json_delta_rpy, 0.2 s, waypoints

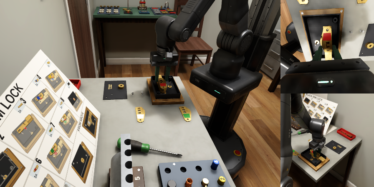R 426 -85 60, 0 0 -100, 88 -47 0, 33. Base. Camera 942 434 489, -50 -65 -58, -81 59 3

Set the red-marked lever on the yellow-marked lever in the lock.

{"arm": {"position": {"x": 0.5, "y": 0.1, "z": -12.8}, "rotation": {"roll": 0.1, "pitch": -0.1, "yaw": 0.0}, "grip": 0.23}, "base": {"forward": 0.0, "left": -0.1, "turn_left": 0.0}}
